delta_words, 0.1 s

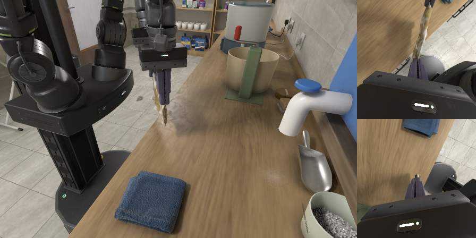R -34 275 483, 1 100 0, -96 0 -26, 2. L -84 272 660, 7 96 -27, -97 0 -26, 2. Camera 1296, 1 58 82, 100 -2 0

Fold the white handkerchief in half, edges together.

R left 46 down 4 away 7 cw 12 open 2 L left 9 down 4 away 9 cw 12 close 1
